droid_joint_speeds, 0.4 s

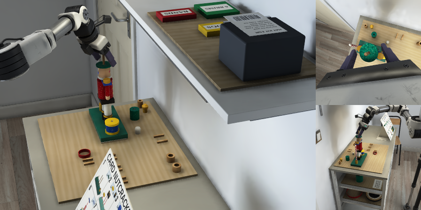R joints 70 106 -79 122 -84 63 28, 727 13 286, 44 25 -86, 49 -87 -1, 73. Torso joints 677. Base. Camera 351 -1685 1044, 28 83 -48, 95 -32 -1

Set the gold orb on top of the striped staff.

[-0.44, -0.07, -0.03, -0.67, 0.22, 0.12, -0.68, 0.62, 0.000, 0.000, 0.000, 0.000]
